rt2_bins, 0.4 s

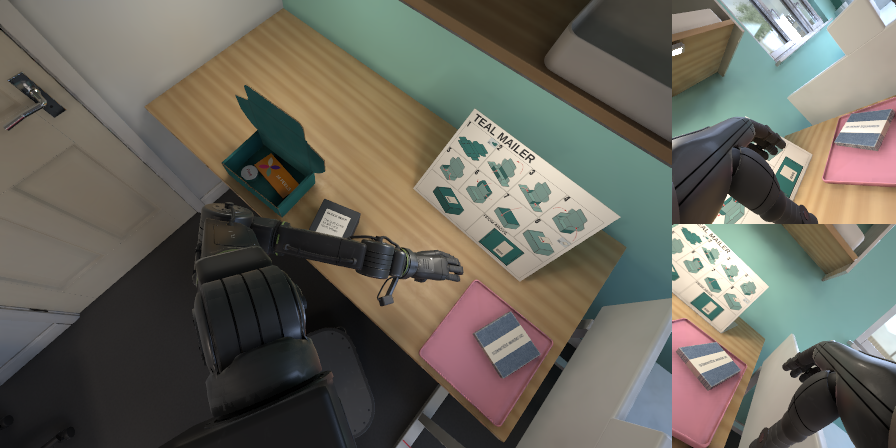R 417 -200 1004, 37 15 -91, 85 33 40, 79, tips 13 -6 104, 18 85 106, 3 86 106, -10 87 103, -23 86 87. L 418 199 1005, 38 -15 -91, -85 34 -41, 75, tips 12 5 104, 18 -82 105, 3 -83 105, -11 -84 102, -23 -84 88. Base. Camera 146 160 1736, 13 32 -94, 93 -36 1

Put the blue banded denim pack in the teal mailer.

0 144 136 127 136 153 102 53 128 131 128 128 124 127 128 124 128 128 123 128 128 125 129 142 117 127 120 153 160 76 128 123 129 128 132 128 128 130 128 128 131 128 128 130 129 128 128 128
